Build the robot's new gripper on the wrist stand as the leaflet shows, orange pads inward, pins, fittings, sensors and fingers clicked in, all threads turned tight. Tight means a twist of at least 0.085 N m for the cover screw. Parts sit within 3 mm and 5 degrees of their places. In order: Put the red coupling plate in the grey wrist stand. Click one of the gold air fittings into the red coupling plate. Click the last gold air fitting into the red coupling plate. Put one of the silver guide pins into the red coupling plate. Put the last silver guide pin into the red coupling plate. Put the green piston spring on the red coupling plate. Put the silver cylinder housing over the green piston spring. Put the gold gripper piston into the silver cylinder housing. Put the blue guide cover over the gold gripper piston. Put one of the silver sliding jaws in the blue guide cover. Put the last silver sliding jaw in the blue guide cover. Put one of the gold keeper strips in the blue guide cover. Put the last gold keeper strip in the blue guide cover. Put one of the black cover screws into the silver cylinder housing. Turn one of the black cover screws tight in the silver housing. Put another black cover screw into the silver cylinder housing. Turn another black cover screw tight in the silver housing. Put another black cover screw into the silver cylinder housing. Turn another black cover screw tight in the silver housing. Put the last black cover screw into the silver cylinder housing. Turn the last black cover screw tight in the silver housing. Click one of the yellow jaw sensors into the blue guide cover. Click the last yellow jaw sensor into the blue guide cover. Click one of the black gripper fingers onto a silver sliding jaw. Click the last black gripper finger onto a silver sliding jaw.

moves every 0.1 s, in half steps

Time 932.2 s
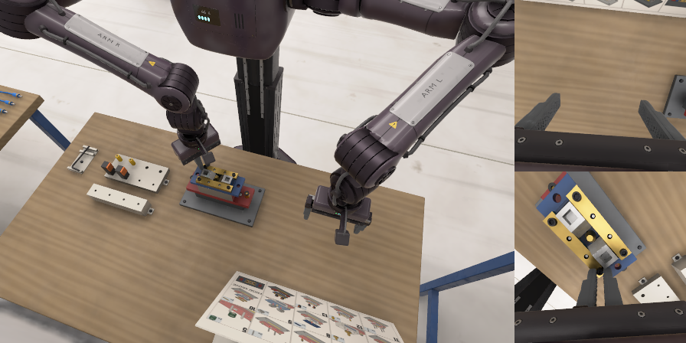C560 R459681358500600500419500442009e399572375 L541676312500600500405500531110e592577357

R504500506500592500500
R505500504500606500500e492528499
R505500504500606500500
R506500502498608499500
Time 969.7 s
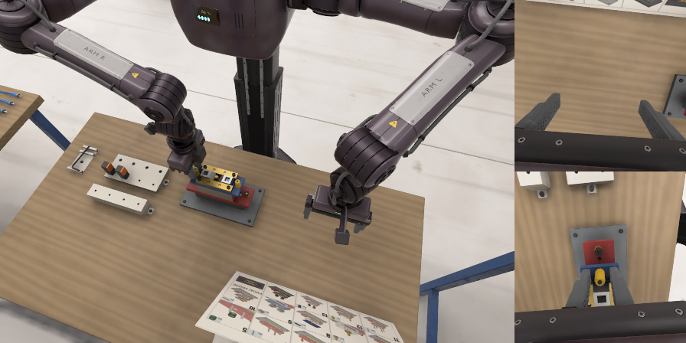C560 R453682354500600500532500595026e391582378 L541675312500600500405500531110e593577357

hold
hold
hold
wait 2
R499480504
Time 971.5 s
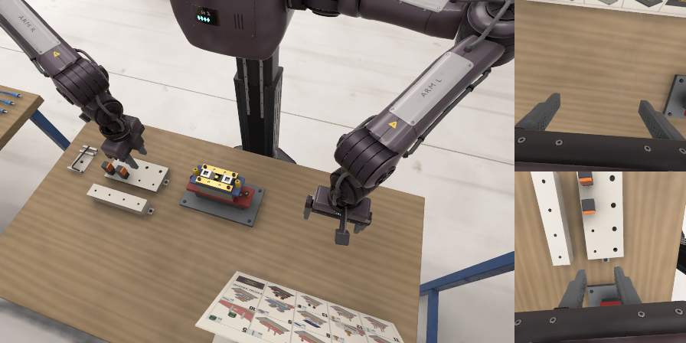C560 R410680362500600500531500595038e363577409 L541676312500600500405500531110e593577357

R410534521
R417542521e478532551
R428544519e484534541
R452542513
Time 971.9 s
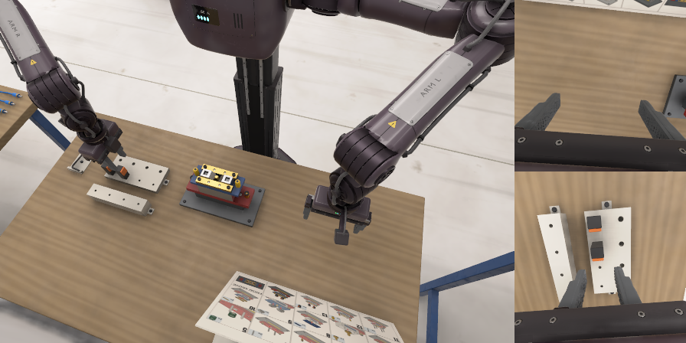C560 R392689366500600500531499595038e358582421 L541675312500600500405500531110e592577357

R478534506
R492518503
R499504502
hold
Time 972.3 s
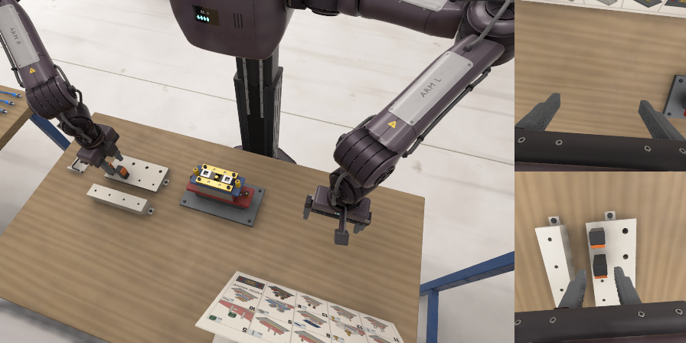C560 R389694367500600500531500595038e358584421 L541676312500600500405500531110e592577357

hold
hold
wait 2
R502498501
hold
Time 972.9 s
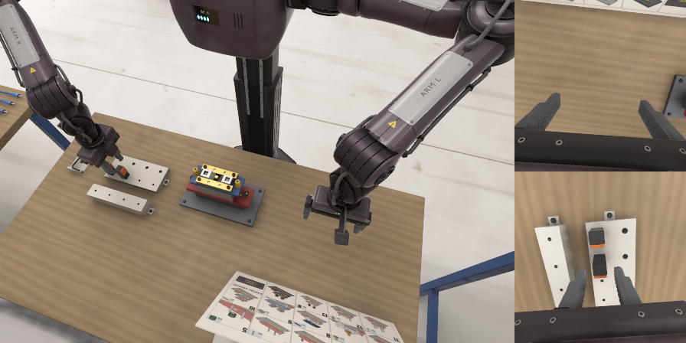C560 R389694367500600500531500595038e358584421 L541675312500600500405500531110e592577357

hold
R501500503
hold
R501508503
R501524503
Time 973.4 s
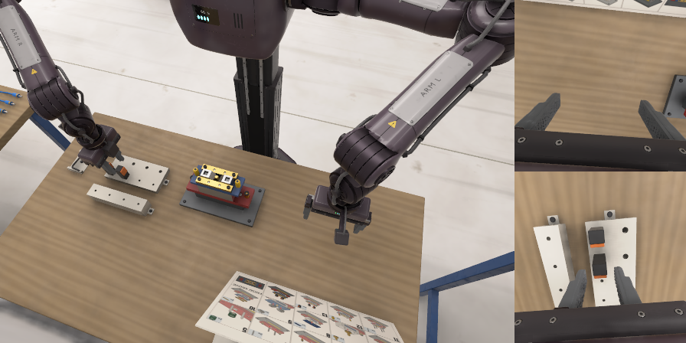C560 R389696367500600500531500595038e358585421 L541675312500600500405500531110e592577357

R502538501e505528487
R500546500e505534487
R499542502
R499534502
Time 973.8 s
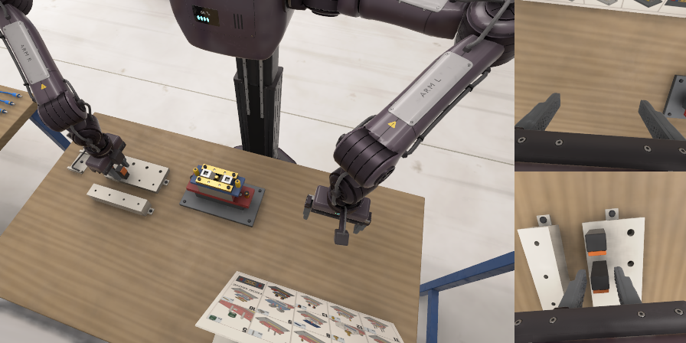C560 R389705366500600500531500595038e359591418 L541676312500600500405500531110e592578357

R501520503
R501508503
R499500502
hold
R501498503500500500462
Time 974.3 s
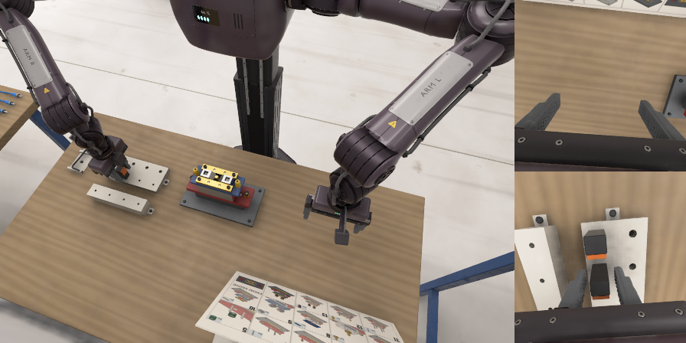C560 R389707367500600500531500595038e359592418 L541675312500600500405500531110e593577357

R499498502
hold
hold
hold
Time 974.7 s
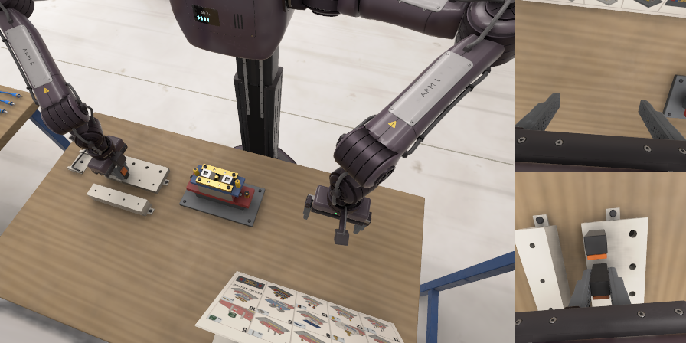C560 R389707367500600500531500595021e359592418 L541676312500600500405500531110e592577357

hold
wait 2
R501482503
R501464503
R504450501
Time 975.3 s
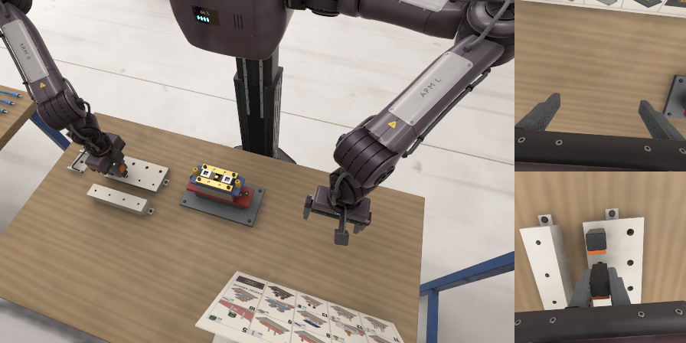C560 R389702367500600500531500595021e359590419 L541676312500600500405500531110e592577357

R510442502
R529434496
R551430490
R569434484e513474460 Le496500494
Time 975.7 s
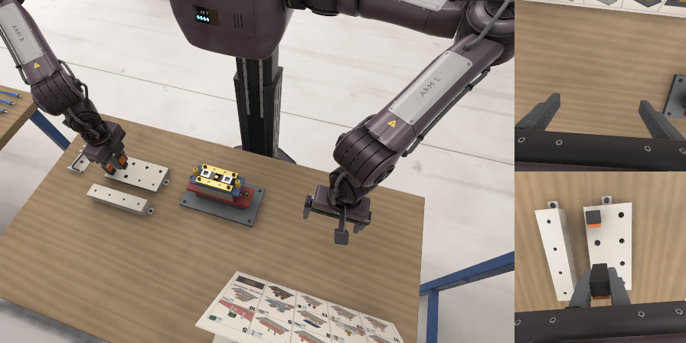C560 R397687365500600500531500595021e358586420 L541675312500600500405500531110e592577357

R578442483e519476445 Le495500496
R585450482500502500500e527478437
R586454482e529486438
R589458481e538482431
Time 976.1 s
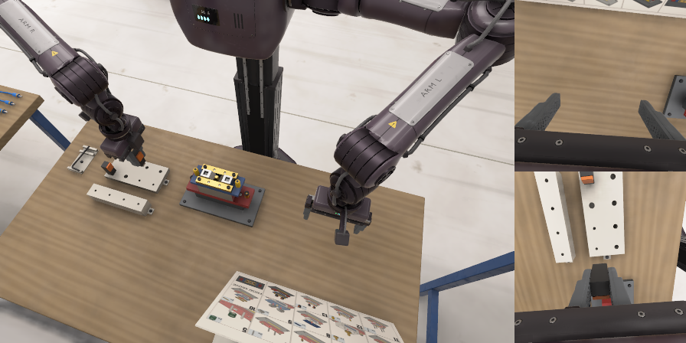C560 R416677360500600500532500595021e364581407 L541676312500600500405500531110e592577357

R588464483e548470427
R591464482e556454428
R591468482e566458429
R593472483500502500500e569468435
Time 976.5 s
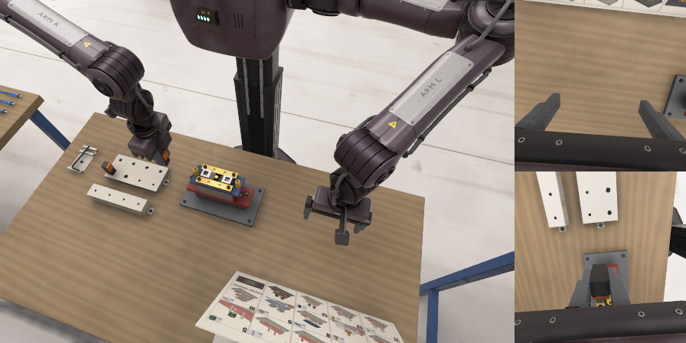C560 R437669356500600500532500595021e376573392 L541676312500600500405500531110e592577357

R593474481e575466439
R591480482e577474446
R586486482e570490454
R567498488e557504464
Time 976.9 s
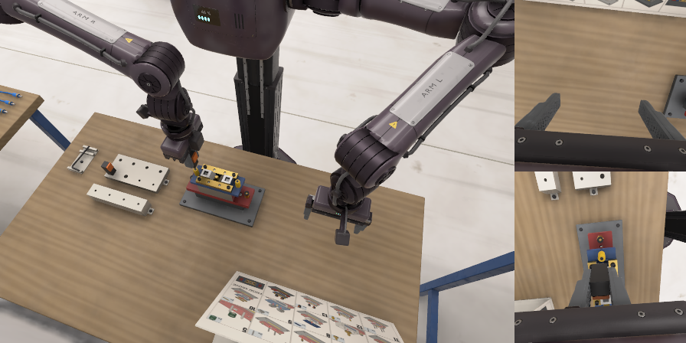C560 R457666352500600500533500594021e393568379 L541676312500600500405500531110e592577357

R544508492
R520516497
R504518501
R499512504
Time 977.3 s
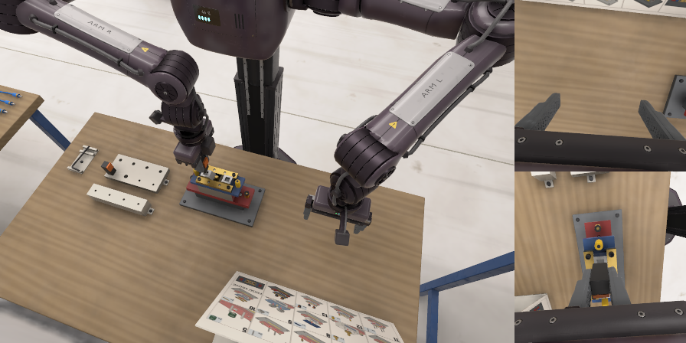C560 R461669351500600500533500594021e399570376 L541676312500600500405500531110e592577357

hold
hold
hold
R499504502
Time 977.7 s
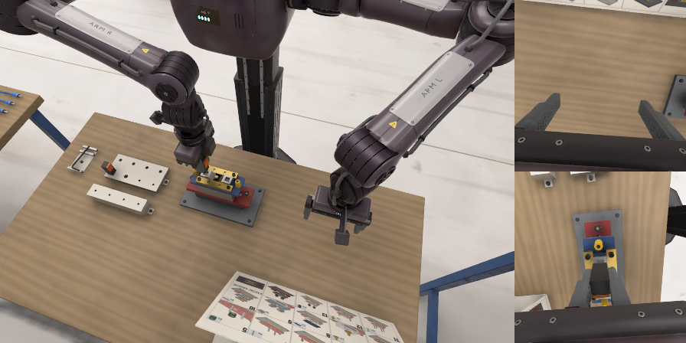C560 R462670351500600500533500594021e399570376 L541676312500600500405500531110e592577357

R501512503
R500512504
R499510504
R499508504
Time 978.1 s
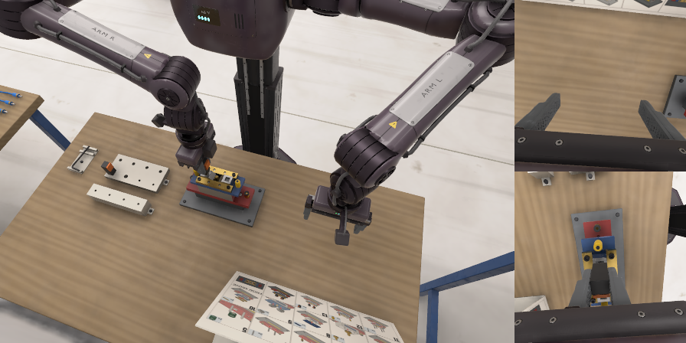C560 R462672351500600500533500594021e399572375 L541676312500600500405500531110e592577357

R499510504
hold
hold
R499502504
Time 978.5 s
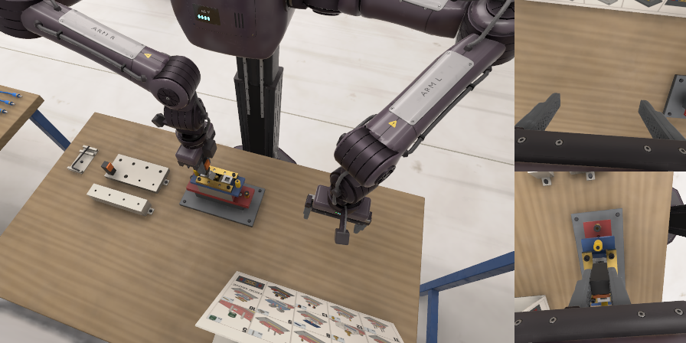C560 R462672351500600500533500594021e399572375 L541676312500600500405500531110e592577357

R499496504
R497494503
hold
R499498504
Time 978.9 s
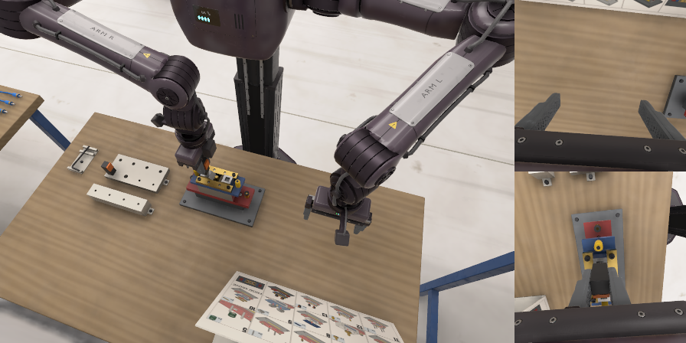C560 R462672351500600500533500594021e399572375 L541676312500600500405500531110e592577357

R499504502
R499506502
R499504502
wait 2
R499498504
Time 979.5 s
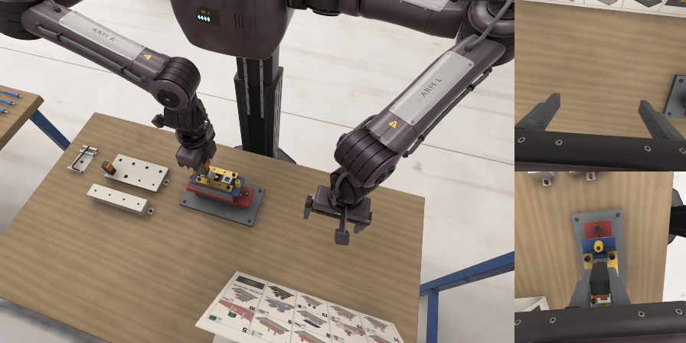C560 R462672351500600500533500594021e399572375 L541676312500600500405500531110e592577357

R499492504
hold
hold
R497500501
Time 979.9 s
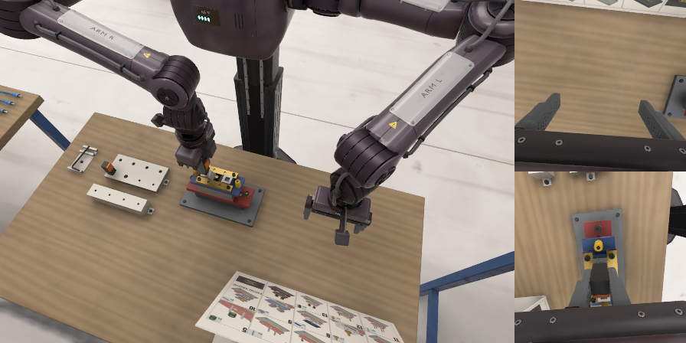C560 R462672351500600500533500594021e399572375 L541676312500600500405500531110e592577357

R497502501
R499506504
R499506504
hold
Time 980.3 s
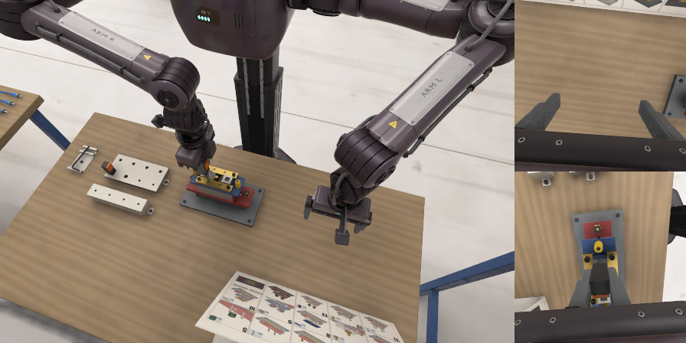C560 R461673351500600500533500594021e399572375 L541675312500600500405500531110e592577357

hold
hold
R499502502
R499504502
hold
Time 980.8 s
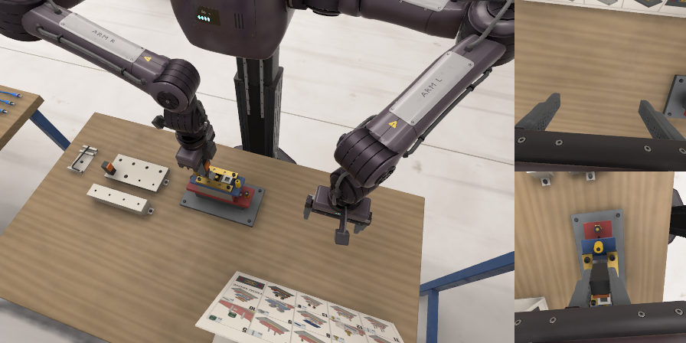C560 R461673351500600500533500594021e399573375 L541676312500600500405500531110e592577357

hold
hold
R497502503
R494506504498498499500
R492510503
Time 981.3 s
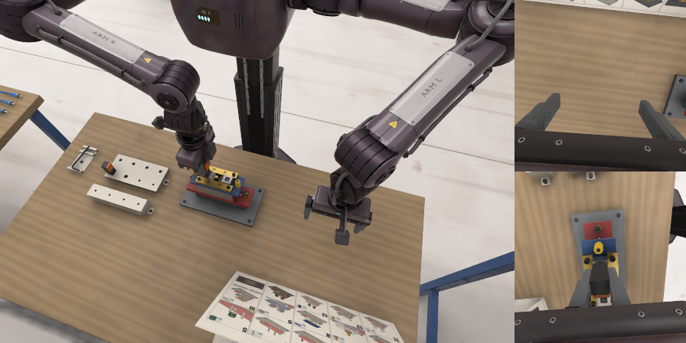C560 R461674351500600500533500594021e399573375 L541676312500600500405500531110e592577357

R494512504
R495518502
R495522502
R495522502
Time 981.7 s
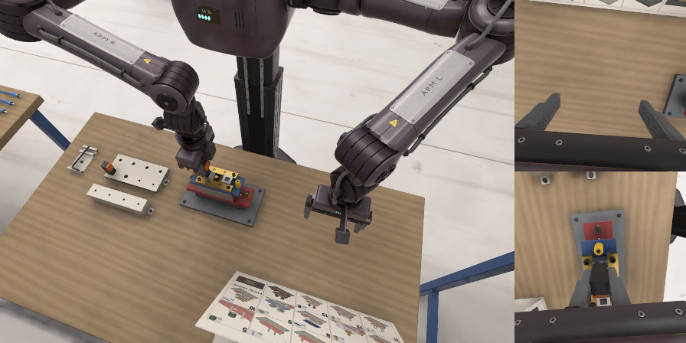C560 R461675351500600500532500595021e398574375 L541675313500600500405500531110e592577357

hold
hold
hold
R495508502e505500498
R495496502e504490500
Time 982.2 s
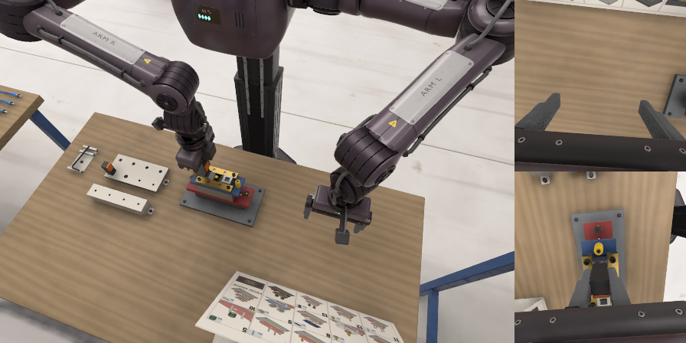C560 R461675351500600500532500595021e398574375 L541676312500600500405500531110e592577356

R495492502
hold
hold
hold
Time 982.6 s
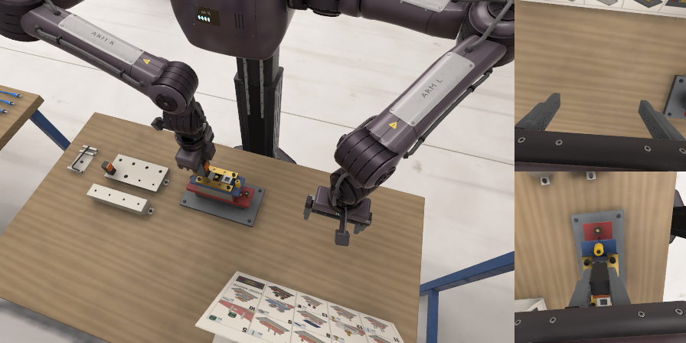C560 R461675351500600500532500595021e398573375 L541676312500600500405500531110e592577357

R497496503
R497500503
R497506501
R499512502
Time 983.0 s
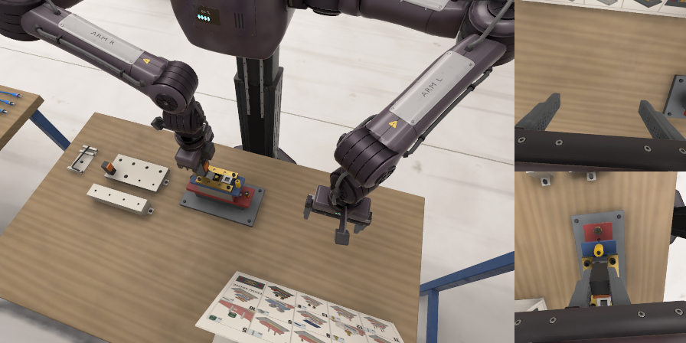C560 R461675351500600500532500595021e398573375 L541675312500600500405500531110e592577357

R499518502
R499522502
R499524502
hold
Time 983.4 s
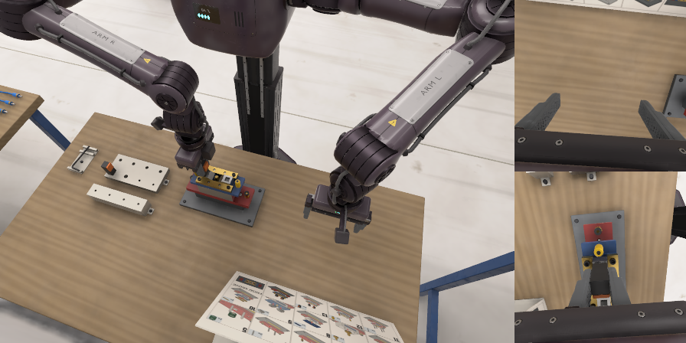C560 R461675351500600500532500595022e399573375 L541675313500600500405500531110e592577356

hold
hold
R499508502
R499496502
R499492502
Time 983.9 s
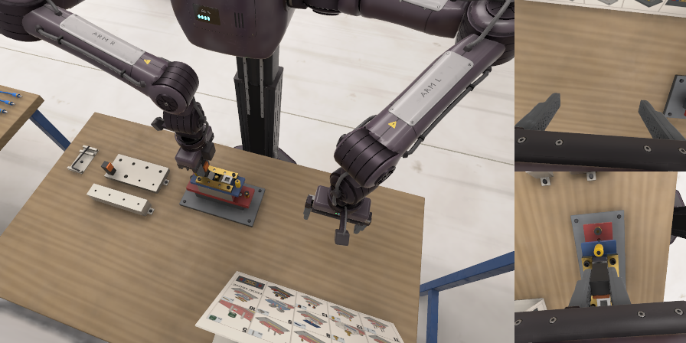C560 R461675351500600500532500595021e399573375 L541676312500600500405500531110e592577357

hold
hold
hold
R499494502500500500513
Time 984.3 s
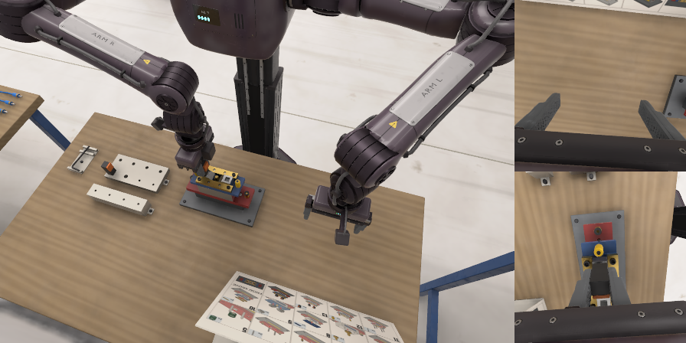C560 R461675351500600500532500595021e398573375 L541675312500600500405500531110e592577357

hold
hold
hold
hold
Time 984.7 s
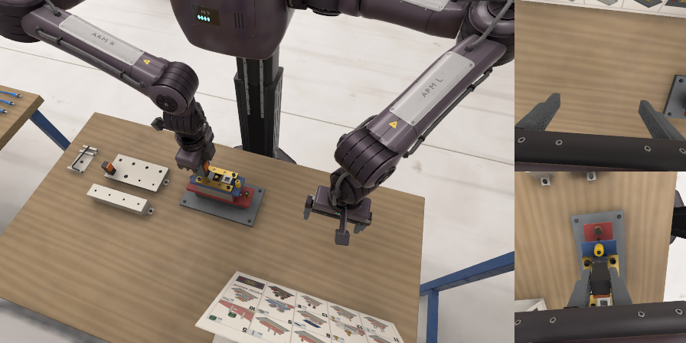C560 R461675351500600500532500595031e398573375 L541675312500600500405500531110e592577357

hold
hold
hold
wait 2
R498500506
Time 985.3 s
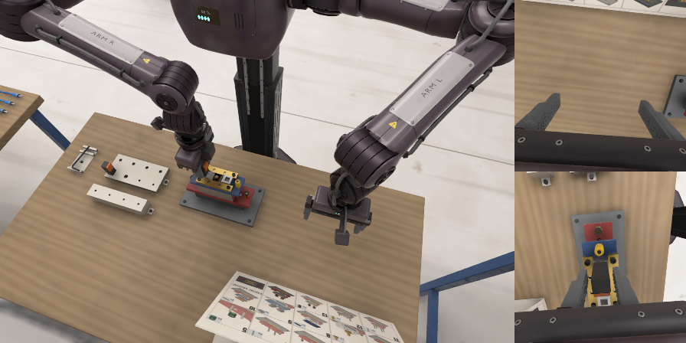C560 R461674351500600500532500595034e398573375 L541676312500600500405500531110e592577357

hold
hold
hold
R497478501
R497458501
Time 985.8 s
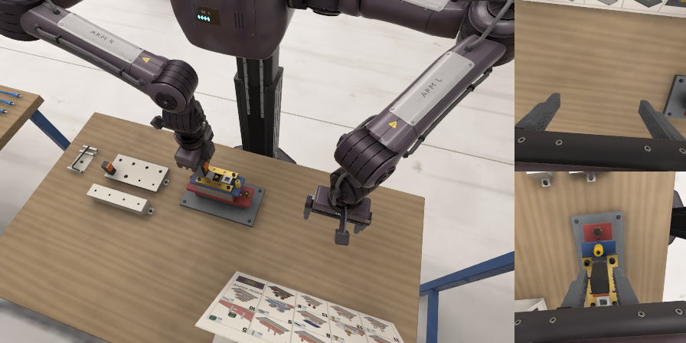C560 R460673351500600500532500595034e398572376 L541676312500600500405500531110e592577357

R499452504
R493456506
R470468512e475478520
R442484516e455484532
